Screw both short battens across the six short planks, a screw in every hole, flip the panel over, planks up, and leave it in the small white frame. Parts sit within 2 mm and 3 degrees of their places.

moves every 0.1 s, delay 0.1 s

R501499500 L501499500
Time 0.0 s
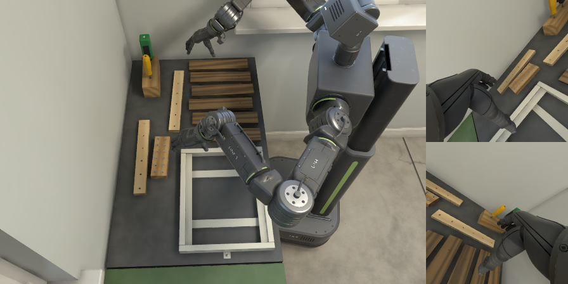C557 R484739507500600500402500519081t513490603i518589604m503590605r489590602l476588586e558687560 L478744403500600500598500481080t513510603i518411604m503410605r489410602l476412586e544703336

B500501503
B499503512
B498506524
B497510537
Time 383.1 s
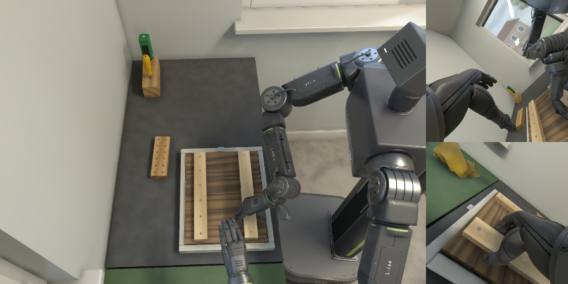C557 R528791358501599487400500496057t513504604i518574605m503574605r489574602l476576592e550732440 L509743327477563574502577436080t513510603i518411604m503410605r489410602l476412586e591734278

hold
hold
hold
Rt500507501i500495500m500495501r500495500l500495500 Lt500495501i500505501m500506500r500506500l500504502
Rl500495500 Lt500489501i500511501m500511500r500511500l500508504
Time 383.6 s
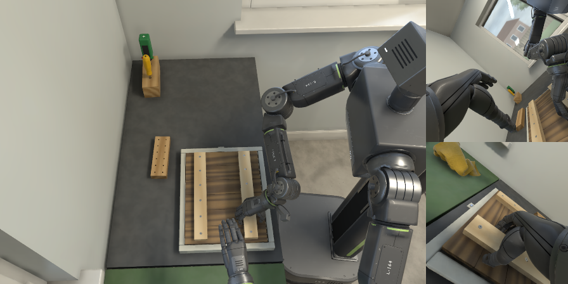C557 R528792358500599487400500496057t513505604i518574605m503574605r489574602l476575592e551734440 L509743327477563574502577436080t513510603i518411604m503411605r489410602l476412586e591734278

Rt500506500i500495500r500495500l500497500 Lt500489501i500513501m500512500r500512500l500508504
Rt500503500i500495500m500495500r500495500l500501499 Lt500488500i500511500m500512500r500512500l500506503
Rt500503500i500495500m500495500r500495500l500502498 Lt500495500i500501500m500501500r500506500l501505502
Rt500504500i500501500m500495500r501500500l500503498 Lt501481499i500508500m500505500r500505500l501507502
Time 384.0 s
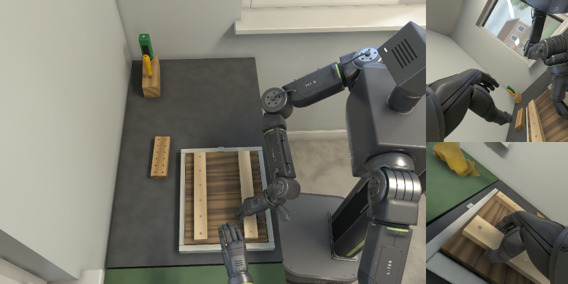C557 R528792358500599487400499496046t513512605i518568605m503572605r489568602l477569593e551734440 L509743328477563574502577436057t513496605i518426606m503426605r490426602l476421590e591734278

Ri500501500m500495500r500501500l499506498 Lt500497500i500503500l500503501
Rt500499500m500495500 Lt500489499i500506500m500505500l500503500
Rm500495500 Lt499505500i500499500m500502500l500501500
Rm500495500
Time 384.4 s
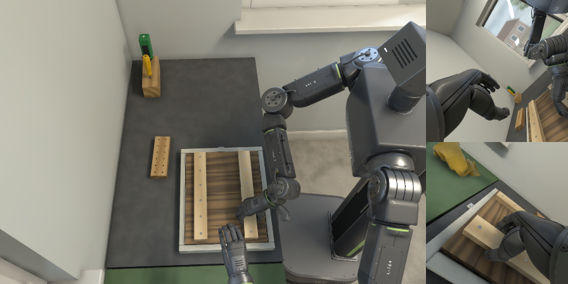C557 R528792358500599487400499496044t513513605i518569605m504569605r489569602l476575591e551734440 L509743327477563574502577436043t513486604i518431606m503429605r490429602l477427592e591734278

Rt500508499i500496500m500498500r500499500l500498500
Rt502525494i500487498m500494499r500497500l501497501 Lt500503500
Rt503537486i499480496m500490498r500495499l500496501
Rt504539483i499478495m500487497r501494499
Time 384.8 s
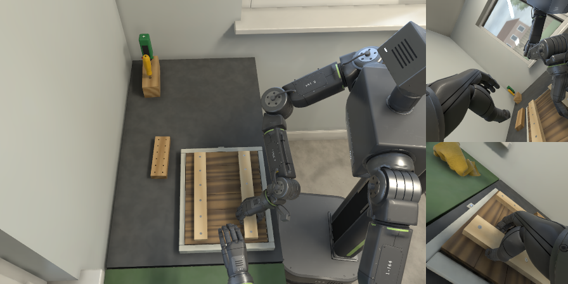C557 R528792358500599487400499496039t513516604i518567605m504568605r489568602l477573592e551734440 L509743327477563574502577436049t512491605i518429606m503429605r490429602l477427592e591734278

Rt504539483i499476494m500485497r501493499l500499500
hold
R501498501498500499500 L501501505
R500493502497500499500l500499500e501504506 L501504511
R500488503495500500500e502507511 L501507517
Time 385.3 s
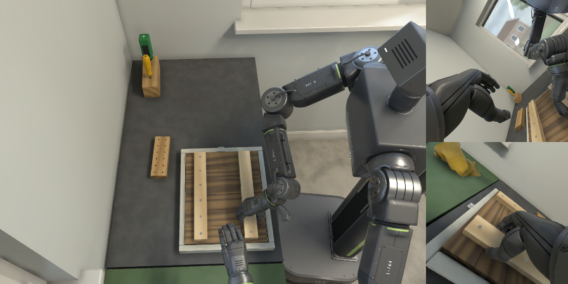C557 R528792358500599486400500496038t513517604i517567605m503568605r490568602l477571592e551734440 L509743328477563574502577436050t512492605i518429606m503429605r490429602l477427592e591734278

R500481504493501500500e503508515 L501508520
R501474506491501500500e499500519 L501508522
R501470508489501500500e495493522 L501509522
R501463511487500500500e494490527 L501509522
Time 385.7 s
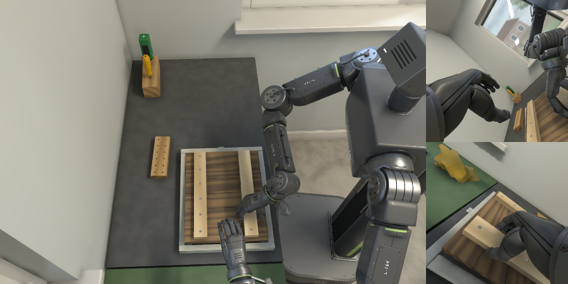C557 R528787359501598479400500496038t513517605i517567605m503567605r490567602l477570592e552736444 L509746334477563574502577436050t512492605i518429606m503429605r490429602l477427592e590737279

R500460513485500500500e495490531 L501510522
R500457515484500500500e498492535 L501509521
R501458517483500499500e501493536 L501509521
R501459519483500499500e503494537 L501507517
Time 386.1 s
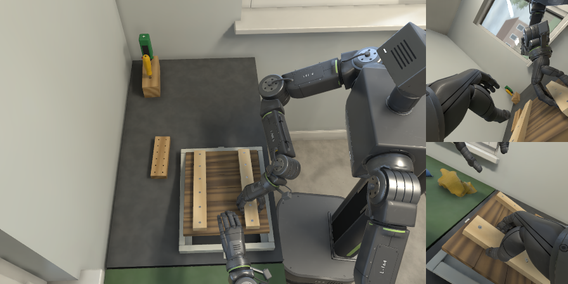C557 R528776362501593464400500496038t513517605i517567605m503567605r490567602l477570592e550734454 L509749340477563574502577436050t512492605i518429606m503429605r490429602l477427592e590739281

R501459521483500499500e505494538 L501504511
R500462521484501500500e506495536
R500467519486501500500e507497533
R501475515489500500500e506497524
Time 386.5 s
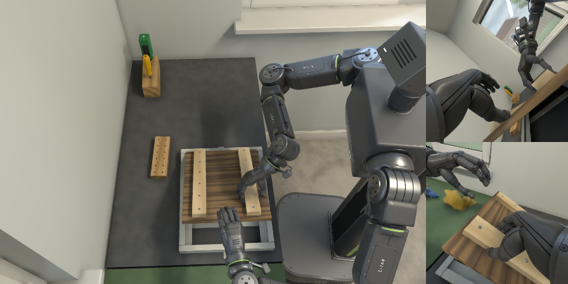C557 R528764367502585448400500496038t512517604i517567605m503567605r490567602l477570592e552732466 L508751343477563574502577436050t512492605i518429606m503429605r490429602l477427592e589741283

R501484510e504498515
Re501498507
hold
hold
